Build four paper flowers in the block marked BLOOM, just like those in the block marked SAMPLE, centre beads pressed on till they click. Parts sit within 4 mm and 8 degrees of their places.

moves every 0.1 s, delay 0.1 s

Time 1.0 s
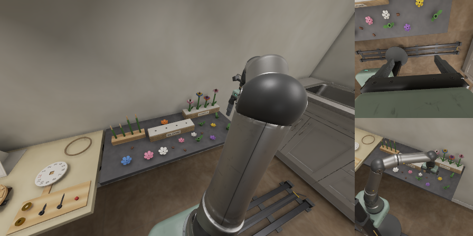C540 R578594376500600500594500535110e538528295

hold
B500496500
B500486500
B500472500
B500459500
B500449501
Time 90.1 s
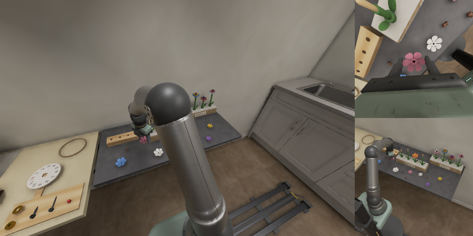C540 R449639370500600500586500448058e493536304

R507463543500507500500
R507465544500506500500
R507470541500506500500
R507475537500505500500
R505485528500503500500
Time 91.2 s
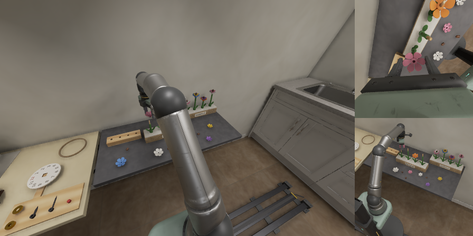C540 R455617400500600499577500437058e492545318

hold
R496506495
R493511492
R494512493
R497511496
R499510499
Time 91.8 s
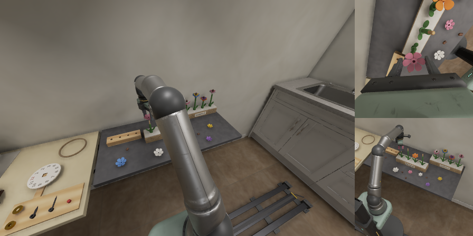C540 R453621397500600500577500437058e491544317

R499508500
R500505500
hold
hold
hold
R500508500
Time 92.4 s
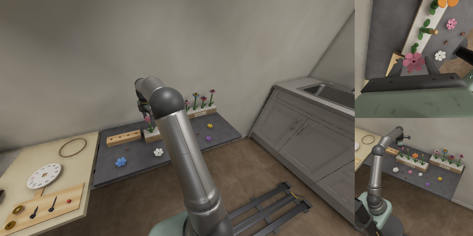C540 R452624397500600499577500437058e491545318

R500517500
R500518500
R500512500
R500506500
R500502500500500500513
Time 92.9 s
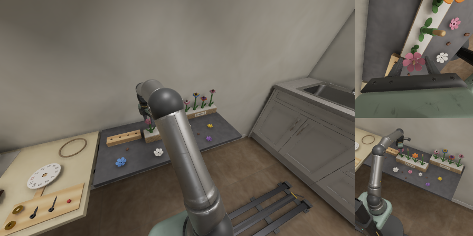C540 R452630397500600500577500437058e490546319

hold
R500500500
hold
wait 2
R500491499
R498484497
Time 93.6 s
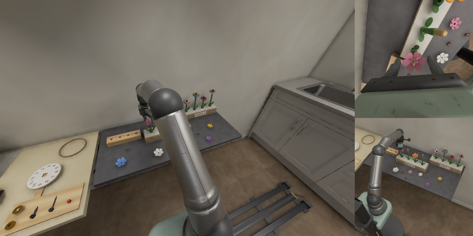C540 R452631397500600500577500437071e490546319

R490487486
R481496474500499500503
R471503461
R466509452500499500500
R463513448500498500500
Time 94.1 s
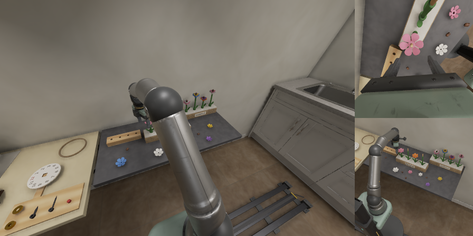C540 R444627386500600500578500437074e489542312

R463515448500497500503
R463520448
R464523449500498500500
R467527453500498500500
R471529460
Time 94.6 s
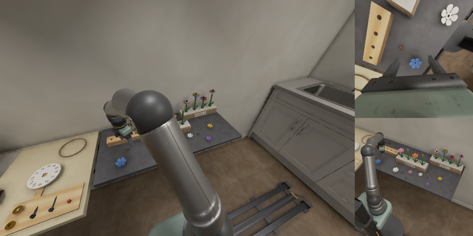C540 R424637357500600500580500440077e482539300

R481528473500499500500
R490523486
R497513495
hold
R500500500
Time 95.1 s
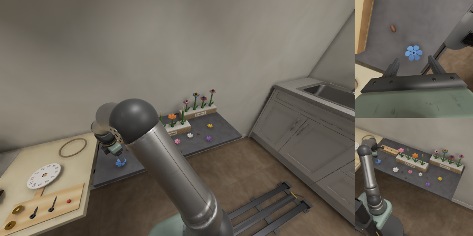C540 R415649344500600500581500442077e475542298

hold
hold
hold
R500510501
R500521501
R500528501
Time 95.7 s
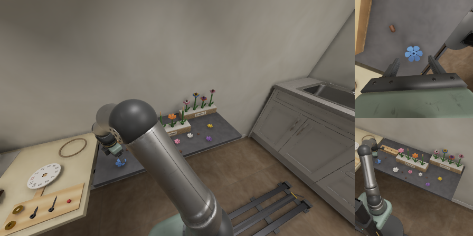C540 R415652345500600500581500442077e475543299

R500528500
R500523500
R500515500
R500507500
R500502500
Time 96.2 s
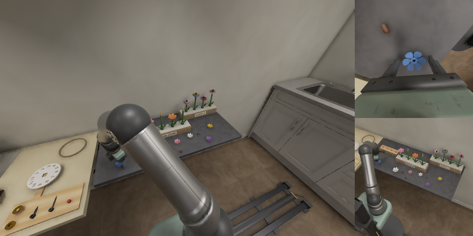C540 R415664345500600500581500442077e470548302

hold
R500500500500500500477
R500500500
hold
hold
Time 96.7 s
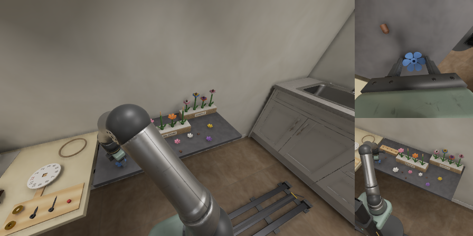C540 R415664345500600500581500442059e470548302

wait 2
R503491503
R507482508
R517473518
R525468527500501500500
R531464533
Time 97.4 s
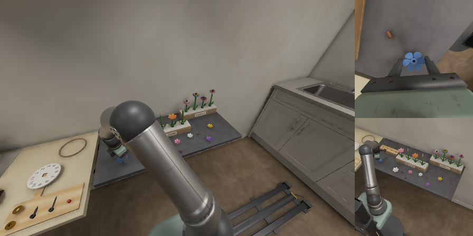C540 R419657349500600500581500442058e474545302

R534462536499501500500
R536462538499501500500
R536462538500501500500
R536463538500502499500
R536463539
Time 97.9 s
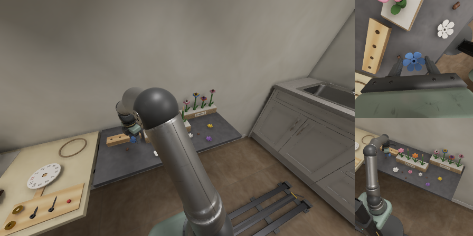C540 R437636368499600500580500440058e488538304

R536464539500501500500
R537464538500502500500
R537465539
R537467539500501500500
R535469537
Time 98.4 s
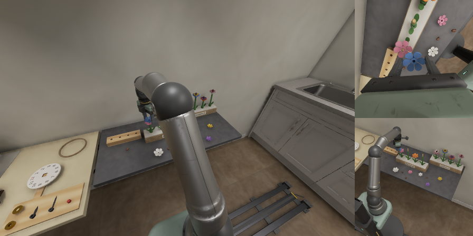C540 R458616390500600499578500438058e495538310

R532474534500501500500
R524483526
R516492517
R507497508
hold
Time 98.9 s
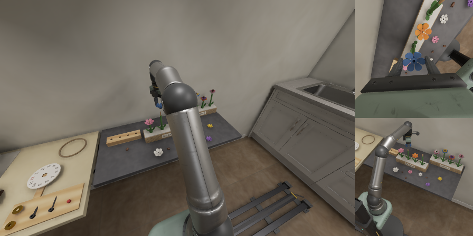C540 R473604406500600499577500437058e499543320

hold
hold
R500500500
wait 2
R496506496
R493512492
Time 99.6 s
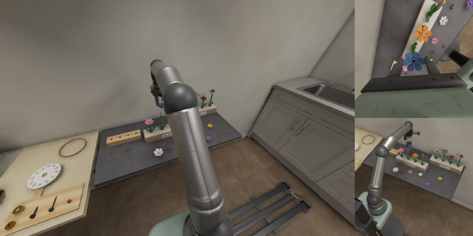C540 R473604406500600499577500437058e500543320

R494512493
R497510497
R499510499
R499509500
R500505500
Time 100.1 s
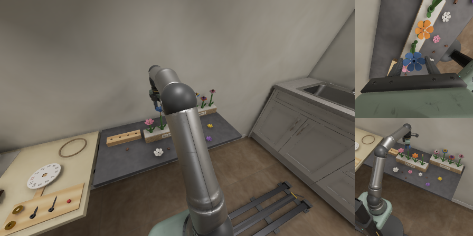C540 R471610404500600499577500437058e499542319

hold
hold
R500509500
R500517500
R500517500
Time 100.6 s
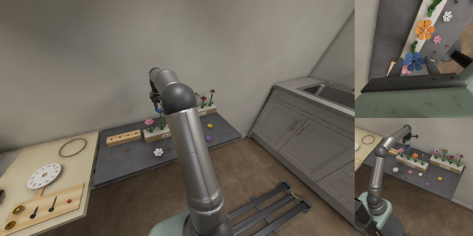C540 R471614404500600499577500437058e499542319

R500512500
R500506500
R500502500501500500514
hold
hold
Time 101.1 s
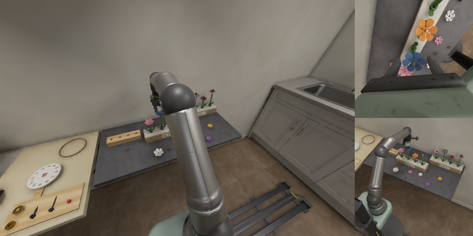C540 R471618404500600500577500437072e498543319

hold
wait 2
R500488500
R500477497500501500500
R499477486500503500500
R498485473499505500500
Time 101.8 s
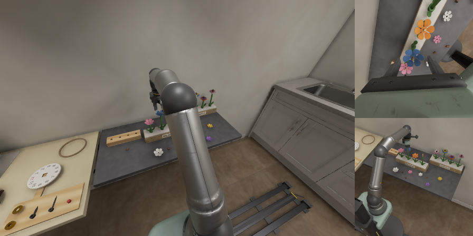C540 R471612403500600500577500436072e499542318

R498499459500507500500
R498513449500509500504
R497526447500510500500
R497535450500511499500
R498542456499512499500
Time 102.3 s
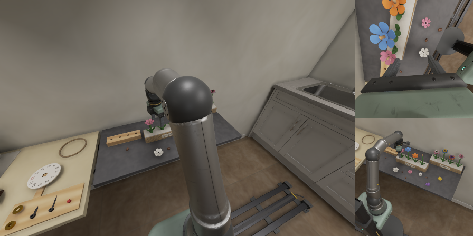C540 R469618378500600500565500424076e503531300

R498547462499512500500
R498551472500510500500
R498549480500508500500
R500540490500505500500
R500528496500503500500
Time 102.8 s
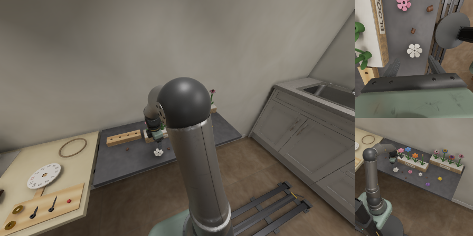C540 R469644362501600500550500413076e501530296

R500514498
hold
hold
hold
hold
R500510501
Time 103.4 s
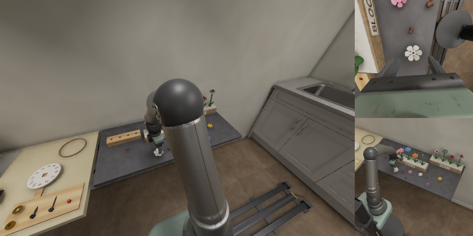C540 R469649361500600500548500412076e498532299

R500521501
R500528501
R500528501
R500523501
R500515500
